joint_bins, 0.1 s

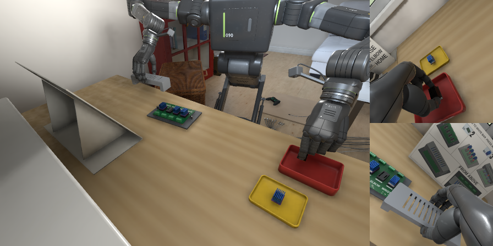R joints -30 103 35 135 58 -64 72, 428 -317 112, 0 0 -100, 99 -14 0, 46, tips 15 17 124, 21 77 125, 4 78 125, -12 78 121, -27 74 110. L joints 88 52 -81 83 71 -53 21, 641 295 61, 0 0 -100, -97 24 0, 10, tips 16 -29 124, 16 -64 125, 7 -45 63, -10 -43 56, -22 -41 51. Torso joints 178. Camera 1060 177 430, -70 -38 -60, -41 91 -8

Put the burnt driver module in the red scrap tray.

128 128 128 128 128 128 128 81 128 128 128 128 128 128 128 128 128 128 128 128 128 128 128 125 128 128 123 130 132 122 0 128 128 128 128 128 128 128 128 128 128 128 128 128 128 128 128
